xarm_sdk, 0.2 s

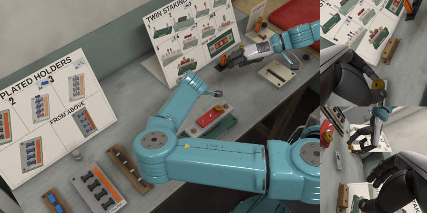R 477 -89 172, 51 19 -84, 32 87 38, 33, tips 15 23 124, 24 71 125, 6 71 125. L 510 121 116, 1 1 -100, -86 51 0, 8, tips 16 -30 124, 15 -64 125, 7 -44 66. Base. Camera 29 614 1006, 46 -37 -81, -64 -77 -2
right.set_servo_cartesian([476.8, -88.7, 171.7, 155.4, 22.4, 149.9])
right.set_gripper_position(296)
right.move_thumb(15.4, 22.6, 124.2)
right.move_index(24.1, 71.2, 125.0)
right.move_middle(6.2, 71.0, 125.1)
left.set_servo_cartesian([510.4, 120.9, 115.9, -179.8, 0.5, -120.4])
left.set_gripper_position(75)
left.move_thumb(15.6, -30.2, 123.9)
left.move_index(15.1, -63.6, 125.2)
left.move_middle(6.6, -43.8, 65.9)
base.move(0.0, 0.0, 0.0)

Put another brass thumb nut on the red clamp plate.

right.set_servo_cartesian([476.7, -88.7, 171.8, 155.5, 22.4, 149.8])
right.move_thumb(15.3, 22.7, 124.2)
right.move_index(24.7, 71.5, 125.0)
right.move_middle(5.6, 71.8, 125.1)
left.set_servo_cartesian([454.4, 125.6, 129.9, -180.0, 0.0, -127.9])
left.set_gripper_position(0)
left.move_thumb(16.4, -39.3, 121.5)
left.move_index(16.4, -54.5, 122.8)
left.move_middle(6.6, -43.7, 63.9)
base.move(0.2, 0.0, 0.0)
